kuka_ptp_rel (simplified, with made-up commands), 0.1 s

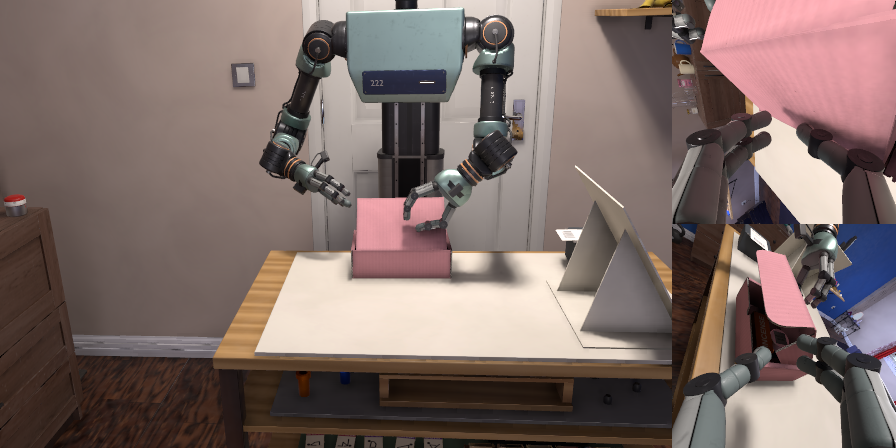R joints -19 24 117 85 -59 -25, 410 -123 157, 40 85 -35, 75 -7 66, 25, tips 0 -22 145, 12 20 147, -12 20 146. L joints 15 0 95 48 -99 -71, 512 62 142, 8 -74 -67, -7 67 -74, 24, tips 0 21 145, 12 -20 146, -12 -20 146. Torso joints 772. Base. Camera 1880 166 592, -93 -20 -32, -20 98 -3

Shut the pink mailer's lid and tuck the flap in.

R: PTP_REL {A1 0.87, A2 0.18, A3 0.37, A4 -0.07, A5 -1.19, A6 -6.76}
R: GRIP(24.9)
L: GRIP(25.0)
